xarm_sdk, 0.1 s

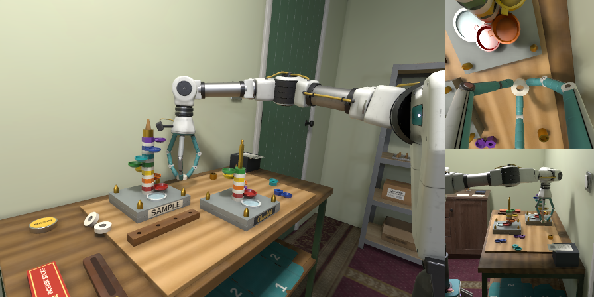R 685 -44 67, 0 0 -100, 62 -79 0, 29, tips 0 -20 198, 19 10 199, -19 11 199. Base. Camera 153 497 310, 55 -81 -18, -82 -57 7
arm.set_servo_cartesian([685.2, -44.5, 67.4, 179.9, -0.2, 38.3])
arm.set_gripper_position(141)
arm.move_thumb(0.0, -20.2, 198.2)
arm.move_index(18.6, 10.2, 198.7)
arm.move_middle(-18.6, 10.7, 198.8)
base.move(0.0, 0.0, 0.0)

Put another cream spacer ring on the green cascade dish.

arm.set_servo_cartesian([645.2, -47.4, 127.6, 180.0, -0.1, 34.3])
arm.set_gripper_position(70)
arm.move_thumb(0.0, -12.2, 195.6)
arm.move_index(6.6, 4.2, 194.7)
arm.move_middle(-6.3, 3.6, 194.5)
base.move(0.0, -0.1, 0.0)
